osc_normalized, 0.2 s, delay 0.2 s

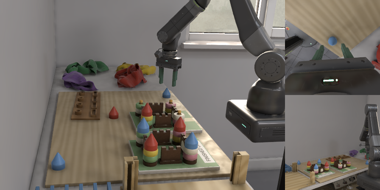R 385 -316 904, 0 0 -100, 71 -70 0, 58. Base. Camera 796 1190 1339, -18 -93 -31, -98 18 4

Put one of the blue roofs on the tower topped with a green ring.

[0.004, 0.000, -0.157, 0.000, 0.000, 0.000, -0.06, 0.000, 0.000, 0.000]
